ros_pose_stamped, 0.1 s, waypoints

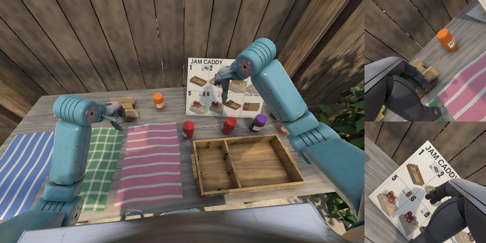R 544 -200 1033, 0 0 -100, 100 0 0, 96, tips 15 -12 123, 21 106 124, 4 106 125. L 473 220 956, 0 0 -100, -100 0 0, 36, tips 15 -20 124, 21 -72 126, 4 -72 125. Base. Camera 128 -6 1396, 60 -5 -80, -8 -100 0
right_pose: {position: {x: 0.5442, y: -0.2002, z: 1.0327}, orientation: {x: 0.707, y: 0.707, z: 0.000, w: 0.000}}
right_gripper: {position: 0.0960}
right_thumb: {thumb_x: 0.0150, thumb_y: -0.0120, thumb_z: 0.1231}
right_index: {index_x: 0.0212, index_y: 0.1056, index_z: 0.1243}
right_middle: {middle_x: 0.0040, middle_y: 0.1063, middle_z: 0.1253}
left_pose: {position: {x: 0.4726, y: 0.2200, z: 0.9559}, orientation: {x: 0.707, y: -0.707, z: -0.001, w: 0.002}}
left_gripper: {position: 0.0363}
left_thumb: {thumb_x: 0.0153, thumb_y: -0.0204, thumb_z: 0.1245}
left_index: {index_x: 0.0210, index_y: -0.0716, index_z: 0.1256}
left_middle: {middle_x: 0.0042, middle_y: -0.0719, middle_z: 0.1254}
base: {forward: 0.0000, left: 0.0000, turn_left: 0.000}

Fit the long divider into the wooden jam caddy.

right_pose: {position: {x: 0.5442, y: -0.2002, z: 1.0328}, orientation: {x: 0.707, y: 0.707, z: 0.000, w: 0.000}}
left_pose: {position: {x: 0.5173, y: 0.2451, z: 0.9531}, orientation: {x: 0.707, y: -0.707, z: 0.000, w: 0.000}}
left_gripper: {position: 0.0305}
left_thumb: {thumb_x: 0.0153, thumb_y: -0.0240, thumb_z: 0.1235}
left_index: {index_x: 0.0210, index_y: -0.0684, index_z: 0.1246}
left_middle: {middle_x: 0.0042, middle_y: -0.0693, middle_z: 0.1254}
